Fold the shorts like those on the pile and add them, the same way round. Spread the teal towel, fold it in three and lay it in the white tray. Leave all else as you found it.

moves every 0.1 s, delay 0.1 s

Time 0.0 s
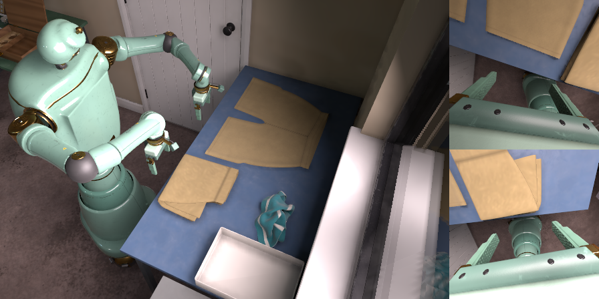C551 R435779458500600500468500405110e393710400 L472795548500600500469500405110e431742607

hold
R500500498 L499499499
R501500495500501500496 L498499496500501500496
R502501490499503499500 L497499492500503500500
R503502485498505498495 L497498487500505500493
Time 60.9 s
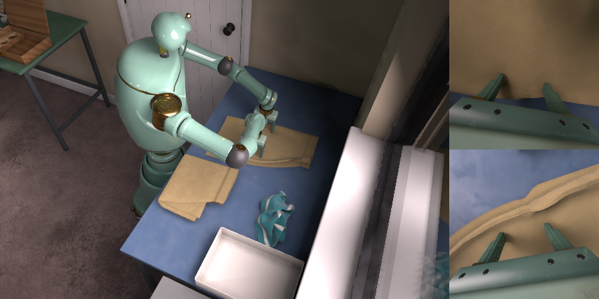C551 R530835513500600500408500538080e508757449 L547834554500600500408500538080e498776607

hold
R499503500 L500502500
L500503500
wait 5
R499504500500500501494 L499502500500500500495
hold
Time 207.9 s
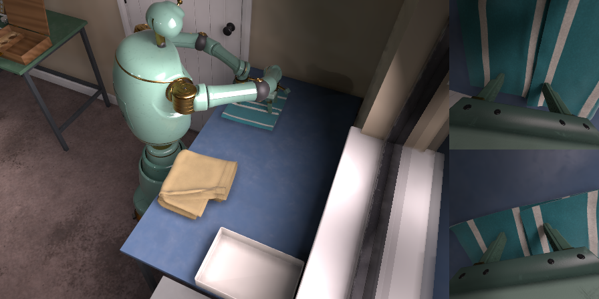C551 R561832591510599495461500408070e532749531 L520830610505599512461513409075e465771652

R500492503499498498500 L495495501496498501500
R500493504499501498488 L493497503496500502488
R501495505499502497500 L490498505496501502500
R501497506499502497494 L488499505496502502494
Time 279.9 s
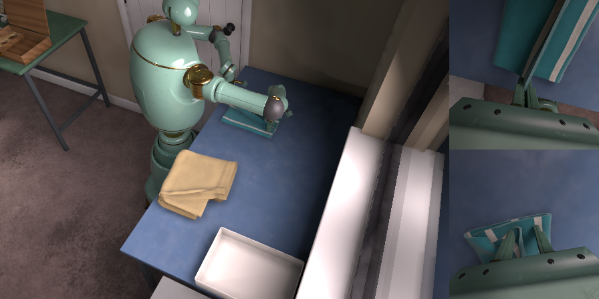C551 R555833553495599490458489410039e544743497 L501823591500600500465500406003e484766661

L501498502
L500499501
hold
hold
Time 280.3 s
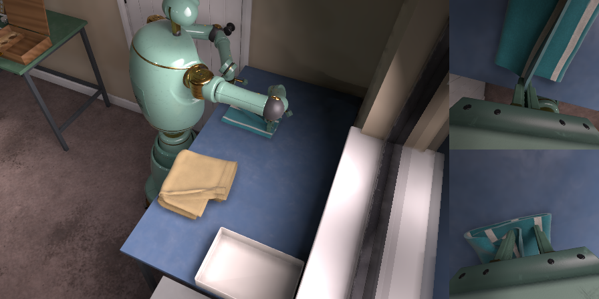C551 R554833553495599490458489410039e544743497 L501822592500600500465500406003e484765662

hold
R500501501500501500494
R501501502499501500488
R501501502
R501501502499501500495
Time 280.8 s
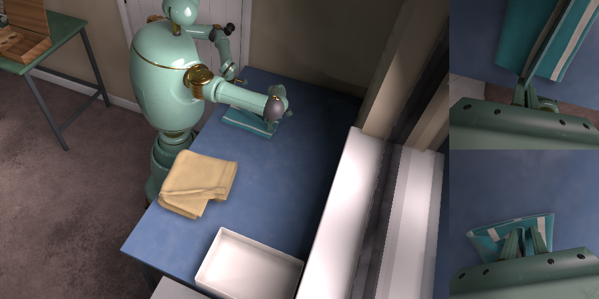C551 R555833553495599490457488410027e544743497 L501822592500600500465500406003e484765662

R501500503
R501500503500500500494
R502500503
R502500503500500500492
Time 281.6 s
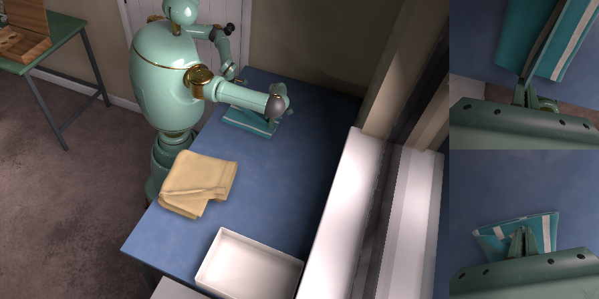C551 R556833555494599489457488411007e545743500 L501822592500600500465500406003e484765662

hold
hold
R500501500
hold
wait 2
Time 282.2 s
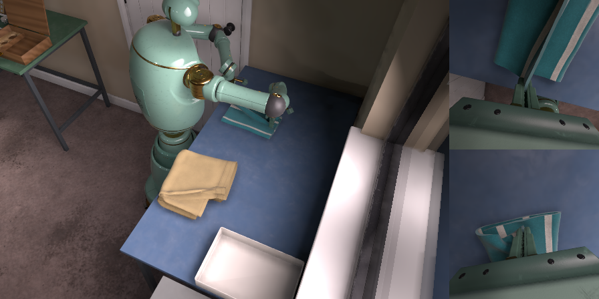C551 R556832556495599489456488411003e545743500 L501822592500600500465500406003e484765662

R500499499 L500499500500501500500
R500497500 L501499500500502500500
R501494500501500500500 L503499500500503500500
R502491500502501499500 L503498499500503500500
R502488501502501499500 L503497499500504500500
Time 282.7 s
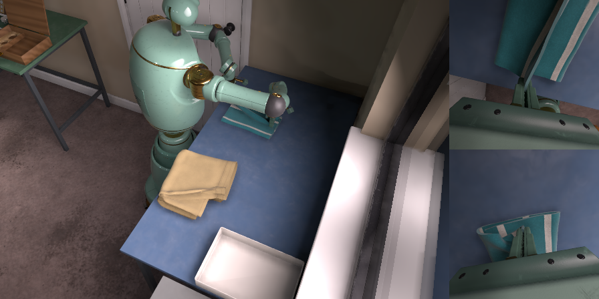C551 R557831556495599490457488411003e545742500 L502822592500600500463500407003e484765662

R502487501502501499500 L504497500500505500500
R503487502503501499500 L504497501500505500500
R503487502503501499500 L503497502500505500500
R503488503502501499500 L503496502500504500500
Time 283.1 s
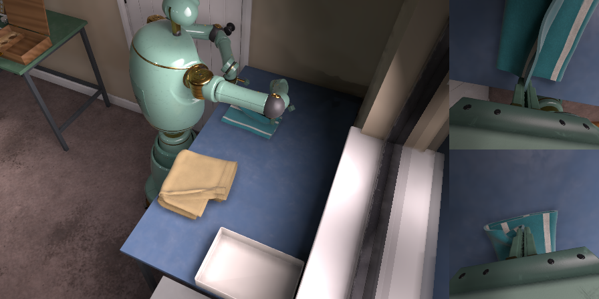C551 R558826557497600493455493411003e544740497 L503821592500600500457500410003e484765661

R503489503502501499500 L503496502
R504489505 L503496503
R504489506501500499500 L502495503
R505490507502500499500 L502495504
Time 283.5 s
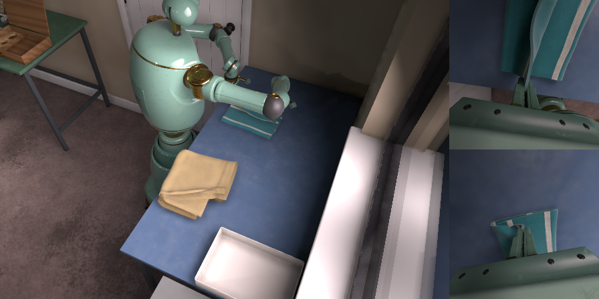C551 R559821558498600496454496411003e543739496 L505819593500600500454500411003e484764662

R505490508502500499500 L502495504
R505491508502500499500 L502495504
R505492508 L502495504
R504494506 L501496503
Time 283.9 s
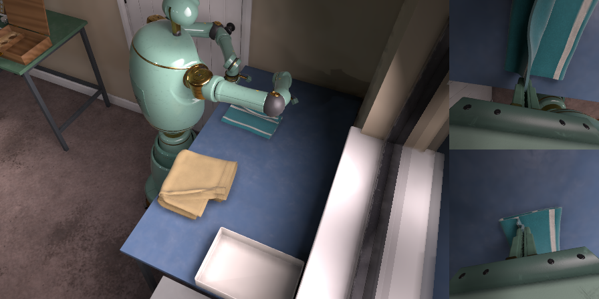C551 R562817561499600499454498411003e543737497 L506817595500600500454500411003e484762663

R502496504501500499500 L501497502
hold
hold
hold
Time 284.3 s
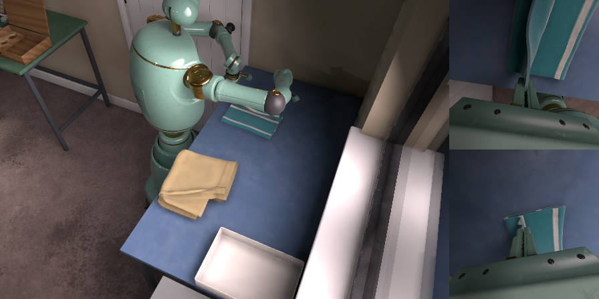C551 R563815563500600500454500411003e544737498 L507816596500600500454500411003e484761664

R499500499 L499500499
R499500498 L498500498
R498500496 L497500496
R497500494 L497500495
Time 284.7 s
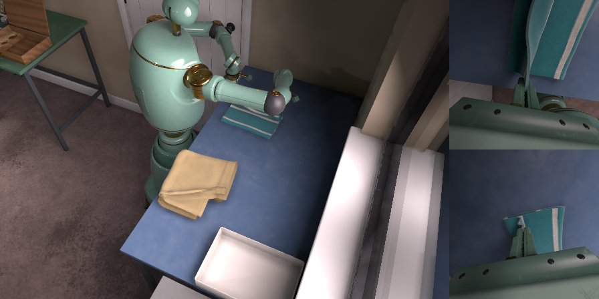C551 R563815563500600500454500411003e544737497 L506816595500600500454500411003e484761664

R496501492 L496501494
R495502492 L496502493
R495503492 L496503493e500506495
R495504492 L496503494
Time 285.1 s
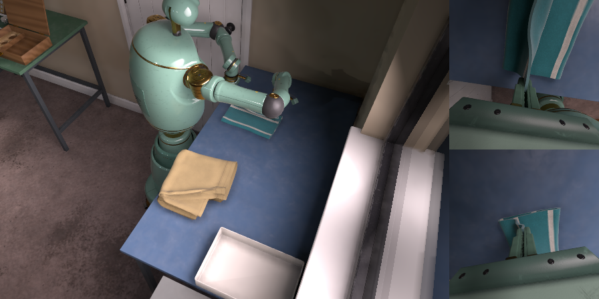C551 R561816560500600500454500411003e542737494 L505817592500600500454500411003e485761662

R496506493 L496505494
R496508493 L496506494
R496509494 L496507494
R496508494 L497508494
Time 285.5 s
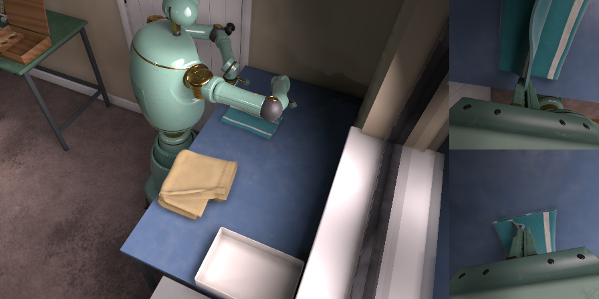C551 R559819556500600500454500411003e541739492 L503819590500600500454500411003e485764659

R496508494 L497508495
R496508494 L497508495
R497508494 L496508495
R497508494 L496507494
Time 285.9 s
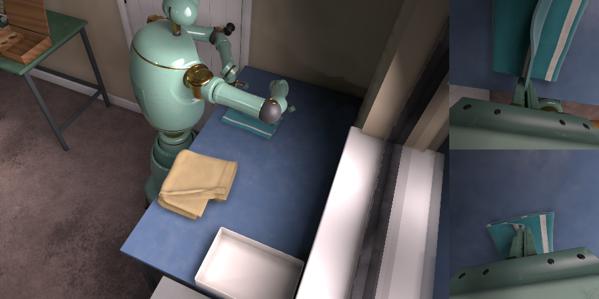C551 R558823554500600500454500411003e540740490 L502823587500600500454500411003e485766657

R496508494 L497507494
R496508494 L497508495
R497508495e499500499 L496508495
R497508496 L497508496
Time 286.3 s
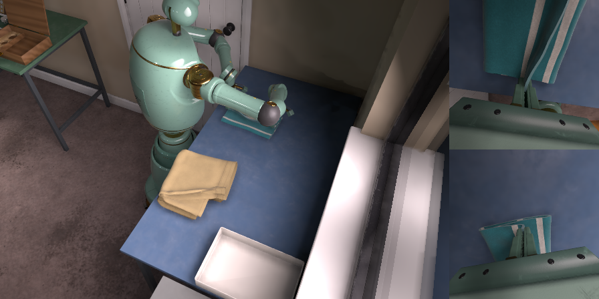C551 R557827551500600500454500411003e539742488 L501827585500600500454500411003e485769655

R498507497 L498507496
R498506497 L498505497
R499504498 L498503498
R499502499 L499502499
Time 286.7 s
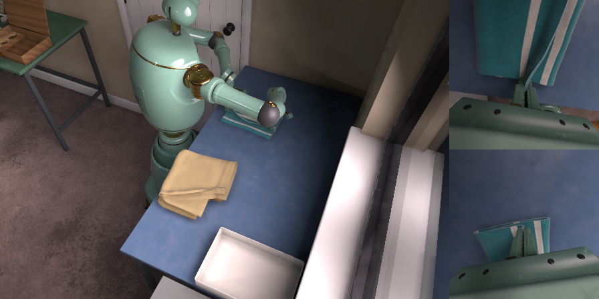C551 R556830550500600500454500411003e538742488 L500830584500600500454500411003e484771653

hold
hold
hold
R498499498500500500514 L499498498500500500514
R497498496500500500520 L499497495500500500521
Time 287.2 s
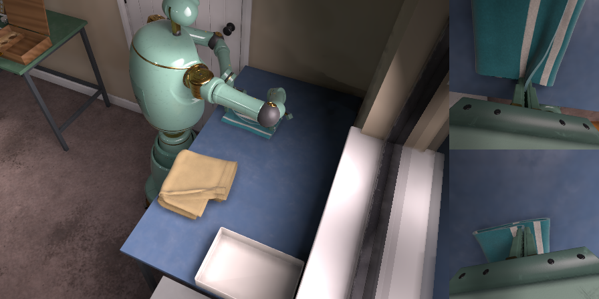C551 R556830550500600500454500411003e538742488 L500830583500600500454500411003e484771653

R497497495 L500497493
R497498494500500500512 L500497494500501499511
R497498495 L500496494e501502496
R497497495500500500506 L499496494500500500506
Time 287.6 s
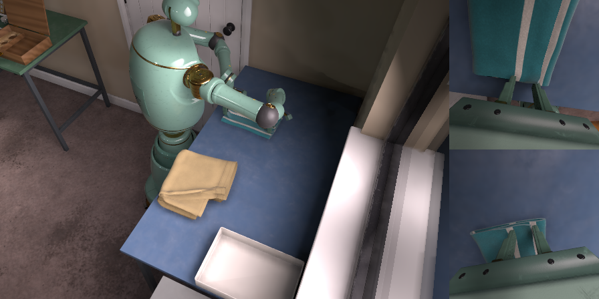C551 R555830547500600500454500411035e537742486 L500829581500600500453500412035e485770651

R496498494 L500497491
R496499493500500500507 L500497488500500500506
R495499492 L500498487
R495498492500500500507 L500498488499500500506
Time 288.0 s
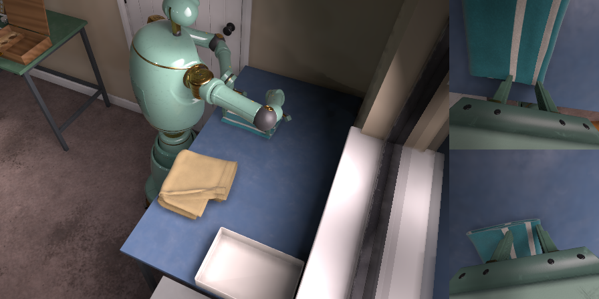C551 R553829545500600500454500411048e535743483 L500828577500600500453500412047e486770647

R495499492 L500498488
R496498493500500500505 L501497488500500500504
R498492499 L507492493
R501486505500500500504 L513486499500500499503
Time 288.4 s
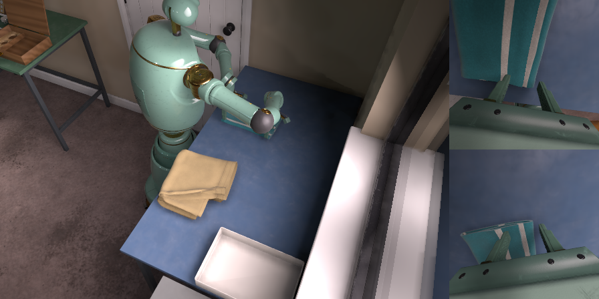C551 R552828542500600500454500411060e532743479 L501827572500600500453500412057e487770642

R503486508 L514484504
R502488509500501500500 L512485506
R502492508500507500500 L508487507500499500500
R502495507500513500500 L505488509500499500504
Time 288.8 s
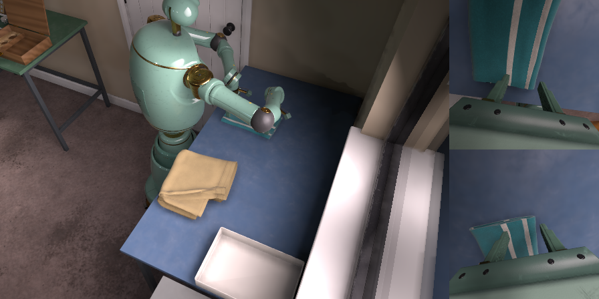C551 R552823544500600500453500411064e532742480 L506821573500600500453500412060e488765643

R502497507500516500500 L504489510500499500500
R501498508500518500500 L503489511500499500500
R501498508500518500500 L503490512500498500500
R501498507500518500500 L503490512500498500503e500494510
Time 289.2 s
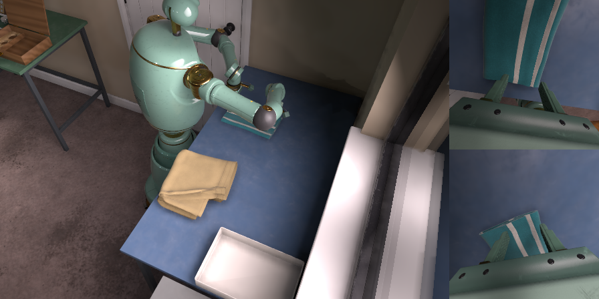C551 R553822548500600500435500424064e534741483 L508816577500600500455500411064e489762647

R501498507500518500500 L503489513e499495510
R500498507500518500500 L503489514500499500500e499494511
R500498507500518500500 L503490514500498501500e499494513
R500498507500518500500 L503491515500498501504
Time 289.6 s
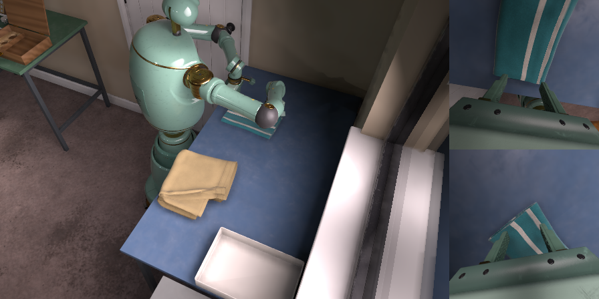C551 R554821551500600500417500445064e536741485 L510811583501600499457500410067e488759652

R500498507500518500500 L503491516501498500500
R500498507500518500500 L502491516
R499499506500518500500 L502492517500499500500
R499499507500518500500 L501492518500499500503
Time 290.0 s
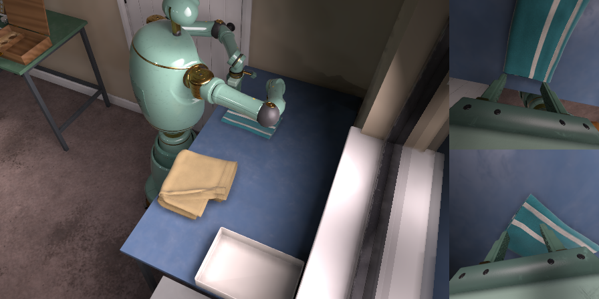C551 R554820554500600500405500470064e538742487 L511807589500600500459500409071e488756658

R500499507500518500500 L501492519500498500500
R499499506500518500500 L501493520
R498499506500518500500 L500494521500498500500
R498499506500518500500 L499494521501498500504
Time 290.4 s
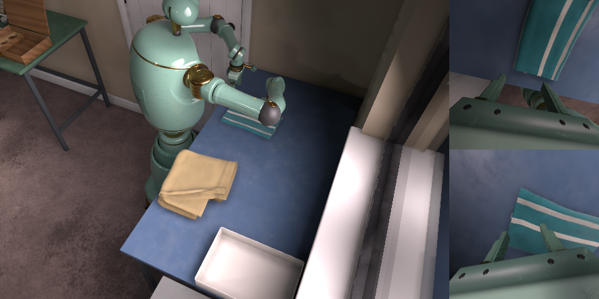C551 R554820557499600500400499498064e539743489 L511804598500600499461500408074e486753665

R498499506500518500500 L499495522e492499518
R498499506499517500500 L498496523500499501500
R498499505499516500500 L497497522
R498499504500515499500 L497497521500499500500
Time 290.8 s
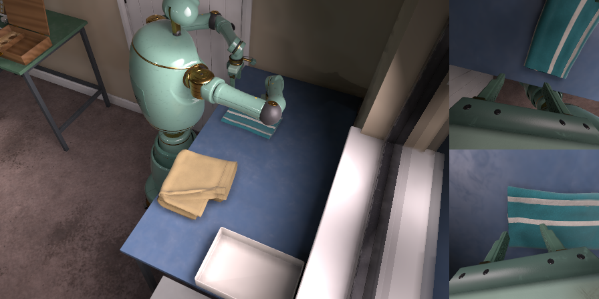C551 R553820559499600500403499524064e541744492 L511802607500600500463500407078e482752673

R498500503500513499500 L498498518
R498500503500510500500 L498498514501499500503
R499499502500506500500 L498499510
R500499501500504500500 L499500506500499500500
